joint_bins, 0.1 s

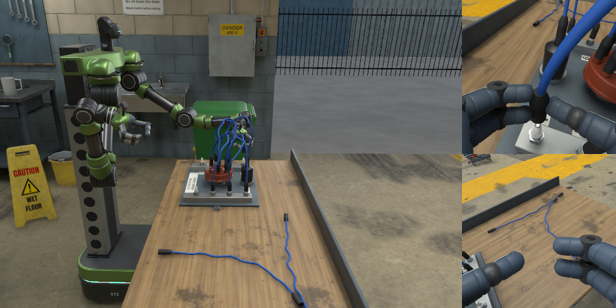R joints 80 33 130 -92 105 -88, 361 -629 353, 80 -44 -40, -51 -86 -8, 26, tips 0 -22 129, 12 21 130, -12 21 131. L joints -11 52 47 73 -106 19, 726 -119 133, 27 -87 -40, -96 -30 -1, 10, tips 0 14 129, 12 -13 129, -12 -14 130. Torso joints 494. Base. Camera 685 -1786 750, -2 93 -36, 100 2 1

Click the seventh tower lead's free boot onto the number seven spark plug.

128 128 128 128 128 128 53 128 128 128 128 128 128 128 128 128 128 127 129 128 128 129 0 128 128 128 128 128 128 128 128 128 128 128 128 128
